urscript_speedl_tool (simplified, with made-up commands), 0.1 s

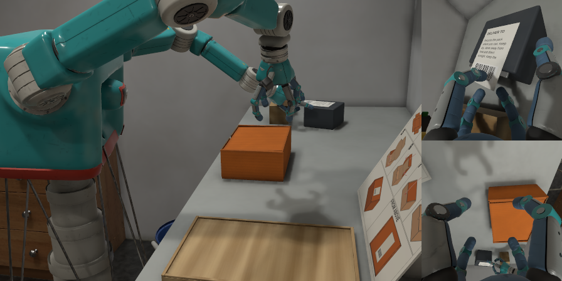R 144 249 1026, 7 97 24, -46 -18 87, 80, tips 0 -46 123, 47 0 123, 0 47 123, -46 0 123. L 305 367 1596, 83 48 30, 35 -1 -94, 90, tips 0 80 120, 19 0 123, 0 -24 123, -19 0 123. Base. Camera 447, -1 30 96, 100 4 0

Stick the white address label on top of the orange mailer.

right: speedl(in_tool([0.000, 0.000, 0.000, 0.00, 0.00, 0.00]), a=5)
right: rq_move(93)
right: set_thumb([0.000, 0.000, 0.000])
right: set_index([0.000, 0.000, 0.000])
right: set_middle([0.000, 0.000, 0.000])
right: set_ring([0.000, 0.000, 0.000])
left: speedl(in_tool([0.000, 0.000, 0.000, 0.00, 0.00, 0.00]), a=5)
left: rq_move(72)
left: set_thumb([0.000, 0.000, 0.000])
left: set_index([0.000, 0.000, 0.000])
left: set_middle([0.000, 0.000, 0.000])
left: set_ring([0.000, 0.000, 0.000])
set_base([0.000, 0.000, 0.00])
